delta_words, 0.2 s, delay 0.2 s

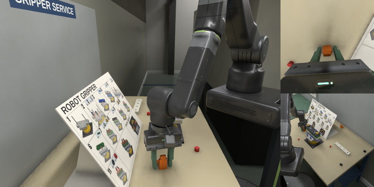R 60 407 476, 0 100 0, -98 0 -18, 42. Base. Camera 1201, -1 32 95, 100 3 0

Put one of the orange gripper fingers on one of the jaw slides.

R down 1 near 1 close 40
